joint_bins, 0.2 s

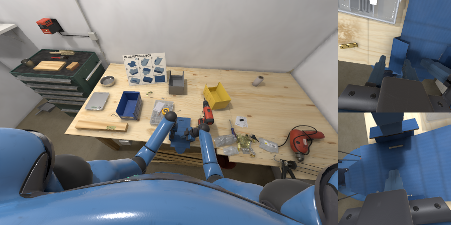R joints -5 1 86 32 -84 -87, 438 -66 829, 1 53 -85, 100 0 1, 0. L joints -26 9 92 0 -101 26, 450 32 885, 0 0 -100, -1 -100 0, 39. Torso joints 771. Base. Camera 98 7 1685, 55 6 -83, 10 -99 0

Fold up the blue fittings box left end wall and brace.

128 128 128 128 128 128 0 127 128 121 128 135 129 106 128 128 128 128
